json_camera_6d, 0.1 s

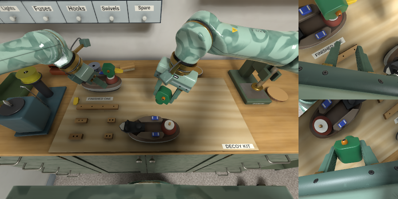R 51 -14 436, -26 60 76, -89 -45 5, 50. L -198 -67 515, 34 35 87, 75 45 -48, 36. Base. Head 0 54. Camera 511, 0 -59 -81
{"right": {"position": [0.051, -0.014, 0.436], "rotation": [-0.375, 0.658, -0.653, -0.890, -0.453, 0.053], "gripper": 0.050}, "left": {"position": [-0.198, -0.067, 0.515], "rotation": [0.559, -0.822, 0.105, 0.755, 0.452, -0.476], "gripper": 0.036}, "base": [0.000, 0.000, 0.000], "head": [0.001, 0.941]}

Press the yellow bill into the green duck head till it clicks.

{"right": {"position": [0.065, 0.021, 0.409], "rotation": [-0.166, 0.766, -0.621, -0.983, -0.179, 0.042], "gripper": 0.037}, "left": {"position": [-0.254, -0.055, 0.530], "rotation": [0.431, -0.847, 0.311, 0.872, 0.302, -0.385], "gripper": 0.036}, "base": [0.000, 0.000, 0.000], "head": [0.003, 0.942]}
